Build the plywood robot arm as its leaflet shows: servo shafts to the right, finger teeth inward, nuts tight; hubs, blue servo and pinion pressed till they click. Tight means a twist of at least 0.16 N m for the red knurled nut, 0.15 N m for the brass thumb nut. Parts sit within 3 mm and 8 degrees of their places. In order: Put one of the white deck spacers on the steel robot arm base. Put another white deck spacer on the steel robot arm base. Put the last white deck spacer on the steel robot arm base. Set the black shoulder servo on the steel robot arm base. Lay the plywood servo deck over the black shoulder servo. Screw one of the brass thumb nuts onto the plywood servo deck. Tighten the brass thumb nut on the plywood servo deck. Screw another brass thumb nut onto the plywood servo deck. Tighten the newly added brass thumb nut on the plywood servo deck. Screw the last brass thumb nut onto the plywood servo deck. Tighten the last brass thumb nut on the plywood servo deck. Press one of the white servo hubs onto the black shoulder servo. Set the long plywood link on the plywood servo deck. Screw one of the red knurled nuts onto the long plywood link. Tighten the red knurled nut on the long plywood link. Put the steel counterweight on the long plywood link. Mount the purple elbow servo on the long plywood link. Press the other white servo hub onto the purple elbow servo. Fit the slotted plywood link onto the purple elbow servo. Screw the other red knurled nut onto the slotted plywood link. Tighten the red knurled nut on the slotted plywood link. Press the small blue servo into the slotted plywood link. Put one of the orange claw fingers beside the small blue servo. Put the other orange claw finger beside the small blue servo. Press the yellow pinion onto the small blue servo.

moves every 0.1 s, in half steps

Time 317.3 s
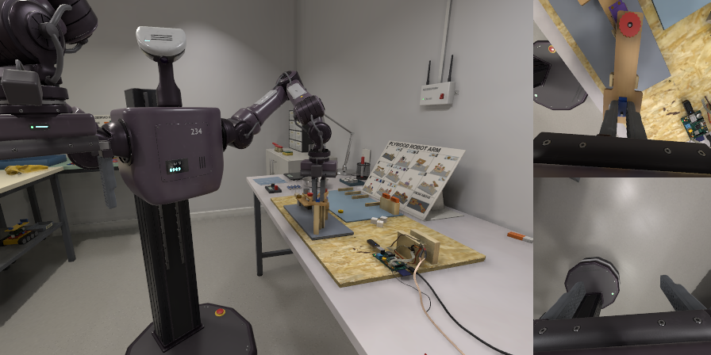C512 R431528330500600500426500433110e366456369 L542567453500600500592500461011e525469521

hold
L499500503500500500510
hold
hold
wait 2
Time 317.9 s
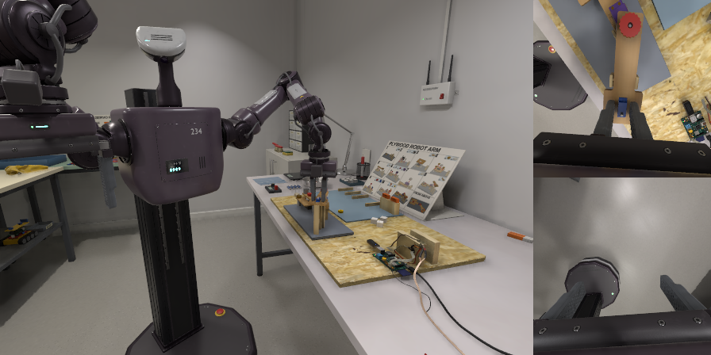C512 R431528330500600500426500433110e366456369 L542567453500600500592500461021e525469521

hold
L499486503
L501466504500498500500
L523460515500482500520
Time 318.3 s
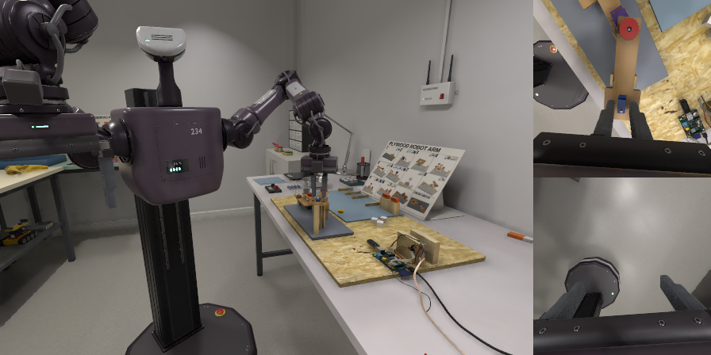C512 R431528330500600500426500433110e366456369 L543562453500600500593500463021e524469522

L558468537500456500500
L586482554500434500500e488496513
L598492565500424500500e489490504
L603498567502420499500e502502499
